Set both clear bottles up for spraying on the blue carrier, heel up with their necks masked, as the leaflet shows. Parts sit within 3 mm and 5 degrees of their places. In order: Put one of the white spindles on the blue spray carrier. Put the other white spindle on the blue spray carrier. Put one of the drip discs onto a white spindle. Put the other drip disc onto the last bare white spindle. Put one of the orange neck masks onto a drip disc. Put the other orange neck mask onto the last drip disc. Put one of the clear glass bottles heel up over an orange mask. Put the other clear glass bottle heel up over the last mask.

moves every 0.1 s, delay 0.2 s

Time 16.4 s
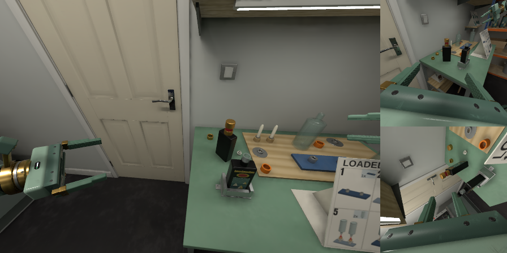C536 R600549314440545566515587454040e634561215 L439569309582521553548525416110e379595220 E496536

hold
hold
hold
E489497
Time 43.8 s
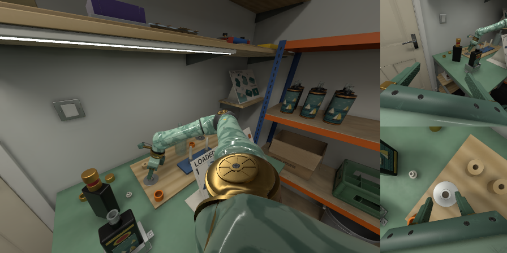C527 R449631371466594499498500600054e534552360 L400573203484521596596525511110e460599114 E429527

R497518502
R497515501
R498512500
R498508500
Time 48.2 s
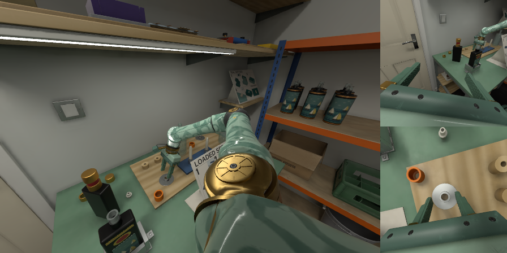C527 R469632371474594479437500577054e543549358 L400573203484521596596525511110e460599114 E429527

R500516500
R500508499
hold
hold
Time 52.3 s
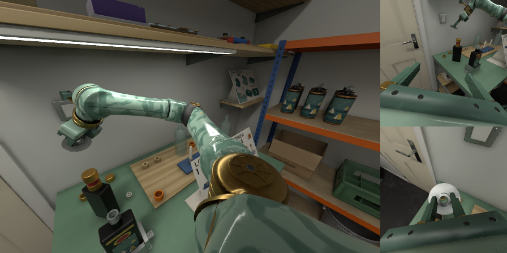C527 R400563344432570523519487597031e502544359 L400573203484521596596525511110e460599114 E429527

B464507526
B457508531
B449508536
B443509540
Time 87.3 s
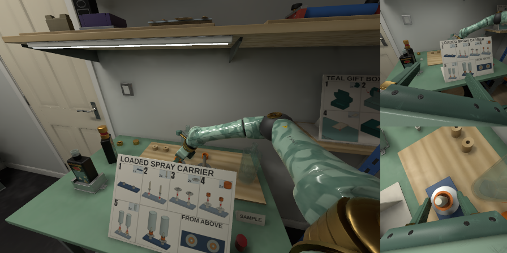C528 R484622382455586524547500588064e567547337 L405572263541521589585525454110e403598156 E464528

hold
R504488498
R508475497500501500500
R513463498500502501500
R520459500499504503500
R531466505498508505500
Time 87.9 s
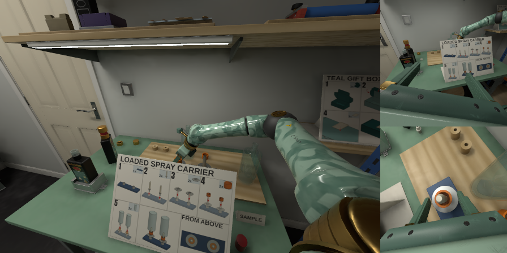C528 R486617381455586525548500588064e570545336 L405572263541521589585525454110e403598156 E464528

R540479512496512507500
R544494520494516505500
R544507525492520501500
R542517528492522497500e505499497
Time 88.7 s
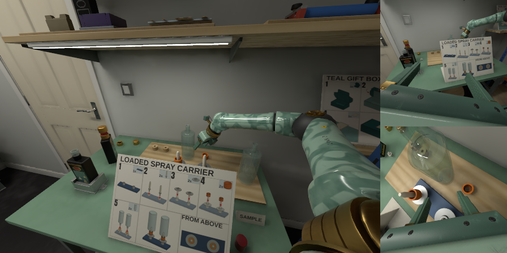C528 R517609395464588531580513559064e587543329 L405572263541521589585525454110e403598156 E464528

R512538518498507492500
R505532512500503494500
R501524508501501496500
R499513503
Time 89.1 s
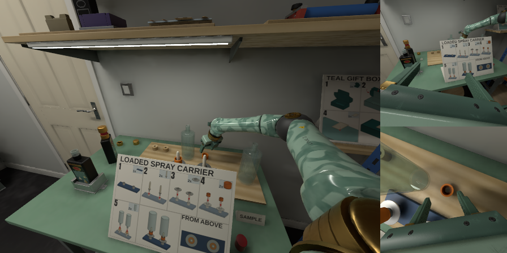C528 R527624405482594530591504541064e577547334 L405572263541521589585525454110e403598156 E464528

hold
R500500500
hold
R500502500
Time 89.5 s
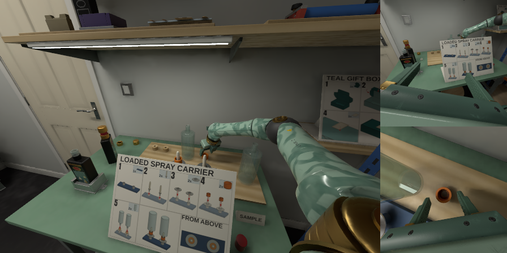C528 R527631407486594531591500540064e573550336 L405572263541521589585525454110e403598156 E464528

R499509503
R498517506500501500500
R497518506
R498513504500500500500e489506502
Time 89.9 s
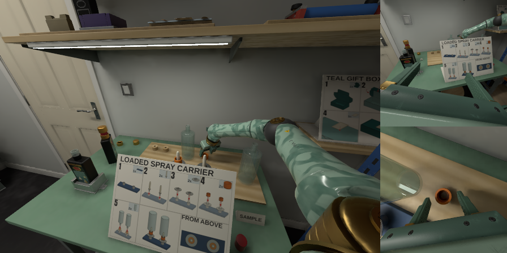C528 R527634408486594531592500540064e571551336 L405572263541521589585525454110e403598156 E464528

R499506501
hold
hold
hold
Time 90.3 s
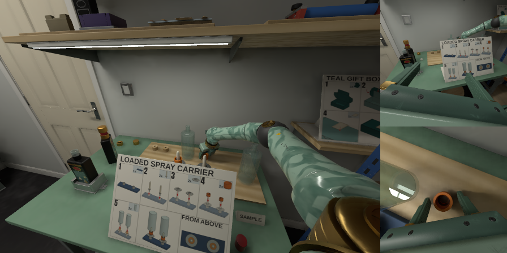C528 R526639409486594531592500540064e567554337 L405572263541521589585525454110e403598156 E464528

R500499500500500500469
hold
hold
hold
hold
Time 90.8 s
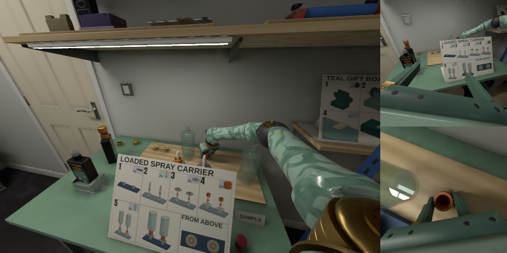C528 R526639409486594531592500540041e567554337 L405572263541521589585525454110e403598156 E464528

hold
R499485497501497501500
R498469493501494503500
R497456486502489505500
R495451478503485508500
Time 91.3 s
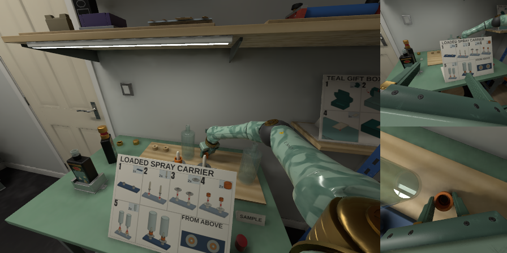C528 R526634408484594532590501543041e569553336 L405572263541521589585525454110e403598156 E464528

R493450472504484508500
R494452468504485507500
R495455464502487504500
R496459461501489501500
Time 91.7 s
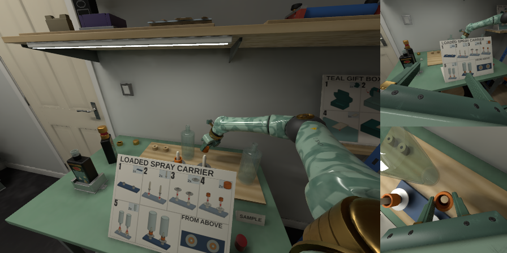C528 R523615399468589532580507560041e584546331 L405572263541521589585525454110e403598156 E464528

R495469459499492495500
R495481459498495491500e506491496
R496495467497497489500
R498506478496498490500
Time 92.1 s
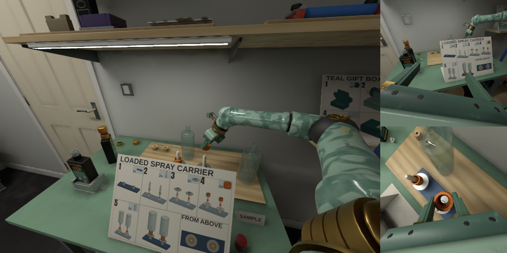C528 R520600382466590528571505571041e596544324 L405572263541521589585525454110e403598156 E464528

R499508489
hold
hold
hold
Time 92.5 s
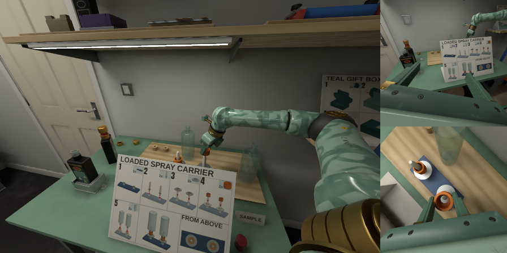C528 R519601374475594524569500572041e594541325 L405572263541521589585525454110e403598156 E464528

R499506500501500500500
R498513500501500501500
R499515500
R500514500
R500515499
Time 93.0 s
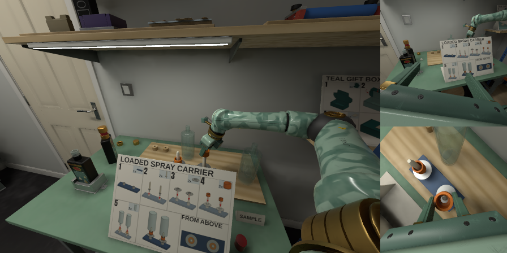C528 R519604374475594524569500572041e594542325 L405572263541521589585525454110e403598156 E464528

R500518500
R500521500
R500523499
R500522499
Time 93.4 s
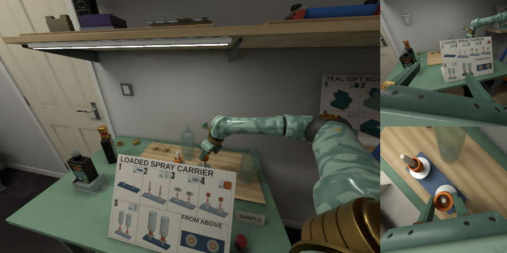C528 R519611374474594524569500572041e593544326 L405572263541521589585525454110e403598156 E464528

R500519500
R500515500500500501500
R500509499
R500504499
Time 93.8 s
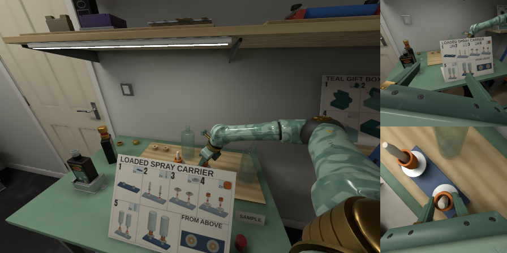C528 R518621374474594524569500572041e592546327 L405572263541521589585525454110e403598156 E464528

hold
hold
hold
hold
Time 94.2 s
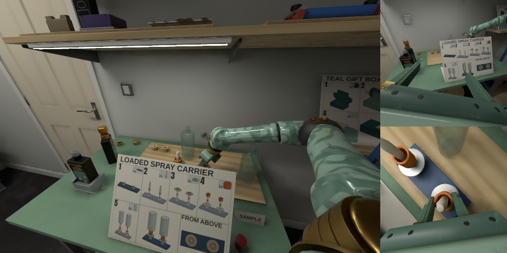C528 R518623374474593525569500572041e591547327 L405572263541521589585525454110e403598156 E464528

R500500500
hold
hold
hold
R500500500500500500523
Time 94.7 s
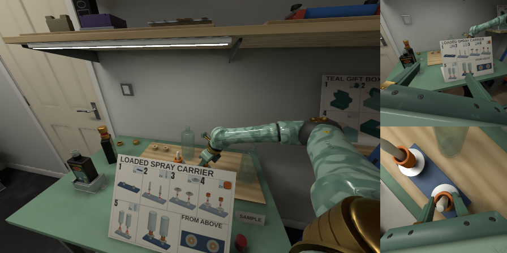C528 R518623374474593524569501572041e591547327 L405572263541521589585525454110e403598156 E464528

hold
hold
hold
hold
hold
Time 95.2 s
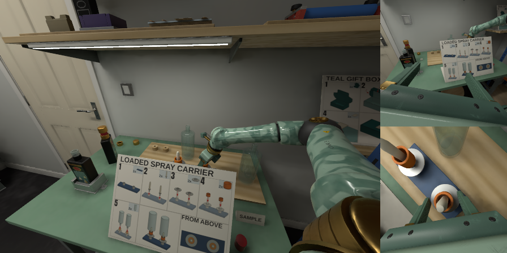C528 R518623374474593524569501572064e591547327 L405572263541521589585525454110e403598156 E464528

R500486502503500502500
R498471506506501504500
R493458513510502507500
R489450521514502511500
R488447524516503513500
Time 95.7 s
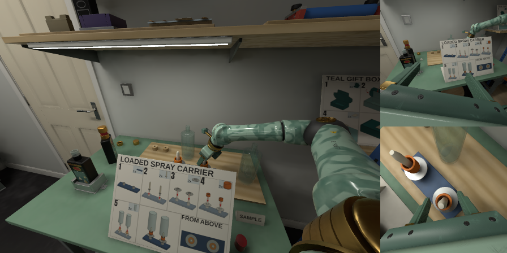C528 R517615376470591530570499572064e593546325 L405572263541521589585525454110e403598156 E464528

R490446522517504514500
R491442519517504515500
R493441516516503516500
R495440513516502517500
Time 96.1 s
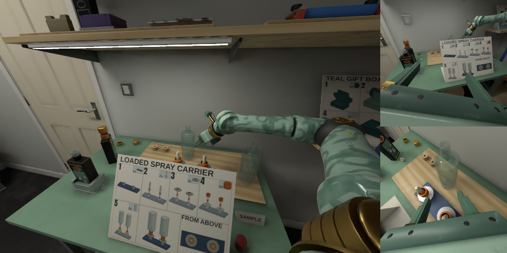C528 R513592386457574552574496568064e598545322 L405572263541521589585525454110e403598156 E464528

R498439511517502517500
R500439506516501517500
R502439502516500517507
R506439497517498517500
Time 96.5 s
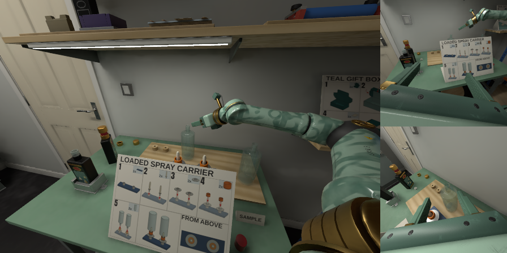C528 R511566392444547568577498564064e603545318 L405572263541521589585525454110e403598156 E464528

R510441491517497516513
R515444483517496515500
R519450477517495514508e519513475 Le500500501
R526458471517494511500
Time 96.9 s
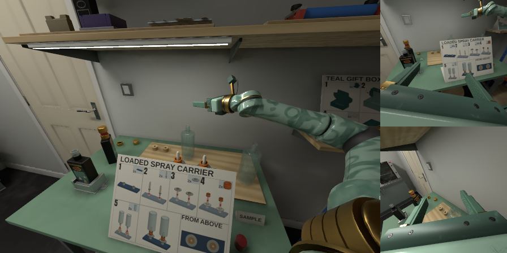C528 R514540390434515574575500566079e609546312 L405572263541521589585525454110e403598156 E464528

R532468466516494508508
R538482464514496505500
R542493465512497502506
R544504469510500499500
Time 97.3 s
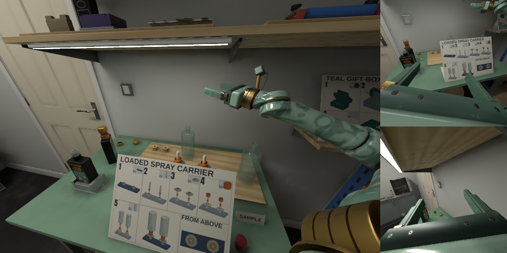C528 R526524376429488569570494571095e617552298 L405572263541521589585525454110e403599156 E464528

R545512473508503497508
R545519476506505495500
R544524478504506494500
R542529480502507493500
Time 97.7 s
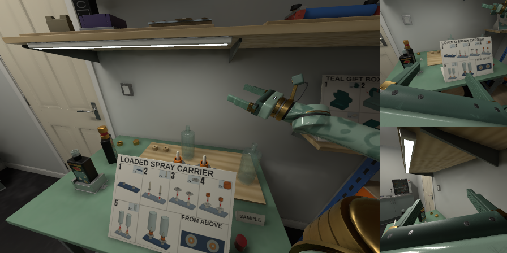C528 R545527363430480568571483568109e626550273 L405572263541521589585525454110e403599156 E464528

R540532482501508492500
R533529486500507493500
R524526490499505494500e494485477
R518523492499504495500e492453490
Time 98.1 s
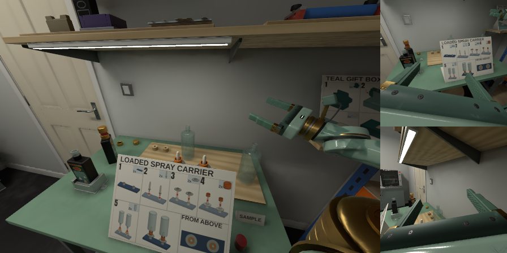C528 R562539355436485575576473559109e626544249 L405572263541521589585525454110e403599156 E464528

R513518494499504497500e485420510
R511512498499504498500e480420525
R511512500499505498500e480441528
R515519497498506498500e484460524
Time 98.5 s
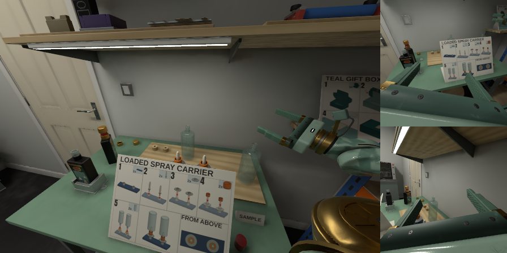C528 R569547351439490579577468555109e622524245 L405572263541521589585525454110e403599157 E464528

R519527493497507497500e492483514
R524537491495509496500
R526545492493511496500
R524551495491511498500
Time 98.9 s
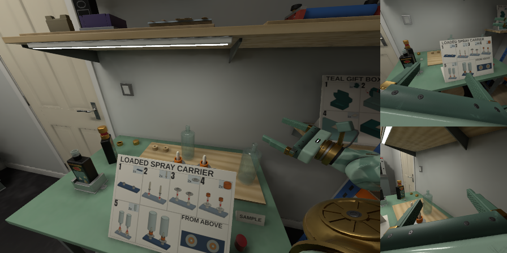C528 R577556349447495584581466549109e615506254 L405572263541521589585525454110e403599156 E464528

R519554498489509500500
R512556502488507502500
R506557505488506505500
R498552510488504510500e510531532
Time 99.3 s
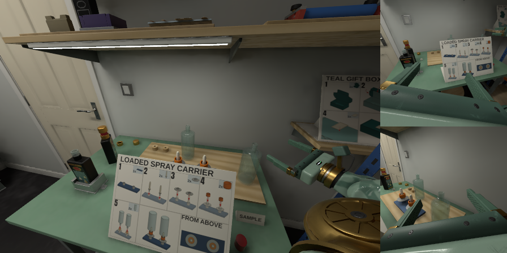C528 R586579347460508591587471541109e619513257 L405572263541521589585525454110e403599156 E464528

R492547513489502514500e508533534
R490537513492500513500
R491526510494500510500
R494514506496500505500
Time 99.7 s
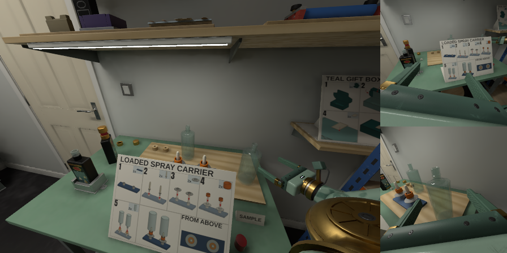C528 R585601351461516591591492540109e624527271 L405572263541521589585525454110e403599156 E464528

hold
hold
hold
R495491504500500499500
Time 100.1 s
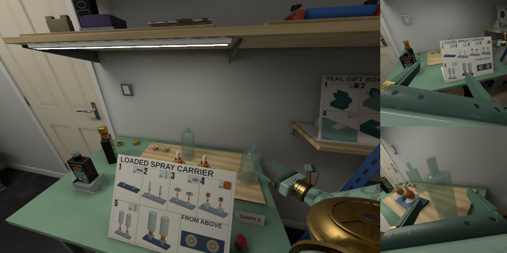C528 R583606353460517590591500541109e624533278 L405572263541521589585525454110e403599156 E464528

R489484509499500498500
R486490513
R487503516
R490514517
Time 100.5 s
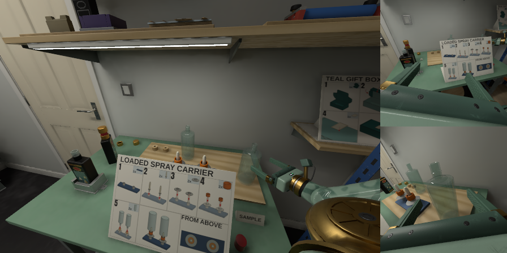C528 R580603356461519590591499540109e624530277 L405572263541521589585525454110e403599156 E464528

R492519516
R494517513
R495512510
R498507505
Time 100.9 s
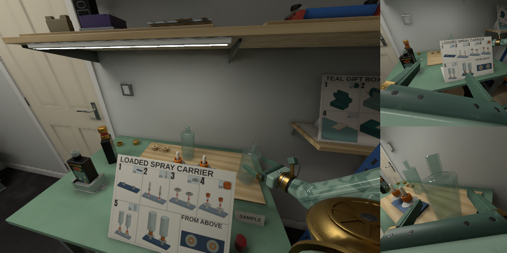C528 R575609363460518590591499541109e622536285 L405572263541521589585525454110e403599156 E464528

hold
hold
hold
R498506505
R496513510499501499500
